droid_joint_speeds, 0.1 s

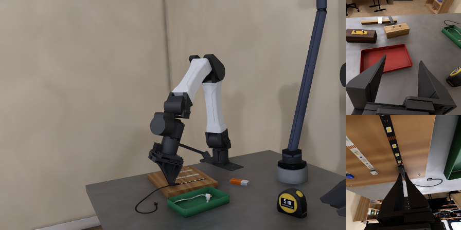R joints 23 6 119 37 102 31, 362 -186 872, 36 -7 -93, 18 98 -1, 9. L joints -57 -17 153 37 26 92, 298 351 954, 78 -44 -44, -53 -85 -9, 75. Camera 934 770 1280, -52 -84 -17, -84 54 -7

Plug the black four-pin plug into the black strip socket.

[0.00, 0.00, 0.00, 0.00, 0.01, 0.00, 0.68, 0.00, 0.00, 0.00, 0.00, 0.00, 0.00, 0.00]
